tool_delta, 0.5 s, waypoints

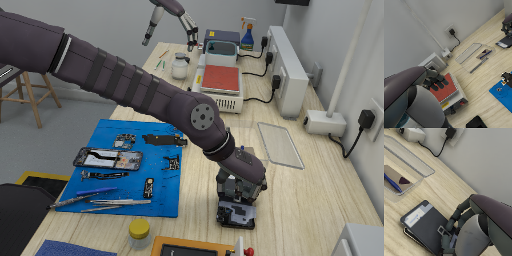R 135 506 516, 2 100 0, 100 -2 -1, 1, tips 16 28 122, 17 54 123, 7 36 72, -9 34 63, -23 34 56. L -52 301 929, 0 100 0, -99 0 11, 114, tips 15 24 137, 21 -109 141, 4 -109 140, -13 -110 136, -28 -111 118. Camera 513, 4 53 84, 100 -7 0

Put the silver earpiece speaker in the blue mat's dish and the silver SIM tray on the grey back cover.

R500494458500500500524t498485501i498518499m500499506r500498506l500498505 L500500500500500500500
